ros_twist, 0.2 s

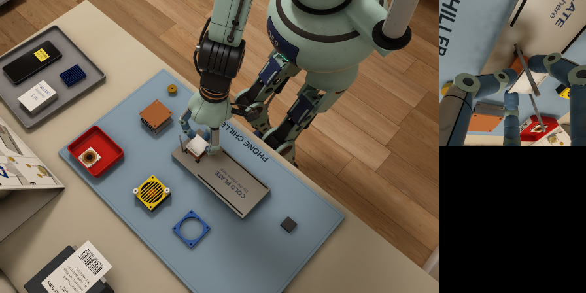R 410 191 63, 22 5 -98, 94 27 22, 24, tips 0 -3 144, 26 12 146, -25 12 146. Base. Camera 602 598 888, -23 -40 -89, -86 51 -1

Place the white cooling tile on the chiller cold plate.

twist: {linear: {x: 0.000, y: -0.002, z: -0.041}, angular: {x: 0.00, y: 0.00, z: 0.00}}
gripper: {position: 0.009}
thumb: {thumb_x: 0.000, thumb_y: 0.000, thumb_z: 0.000}
index: {index_x: 0.000, index_y: 0.000, index_z: 0.000}
middle: {middle_x: 0.000, middle_y: 0.000, middle_z: 0.000}
cmd_vel: {linear: {x: 0.000, y: 0.000}, angular: {z: 0.00}}
